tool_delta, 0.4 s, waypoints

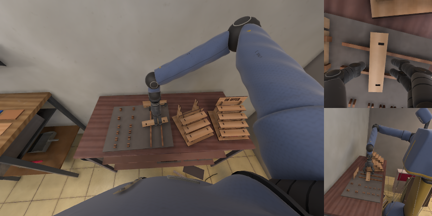R -44 722 468, 1 100 -3, 23 -3 -97, 66, tips 0 -45 176, 15 44 178, -15 43 178. Camera 794, 0 78 62, 100 0 0

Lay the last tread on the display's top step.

R490498523501500501501t500500500i500500500m500500500
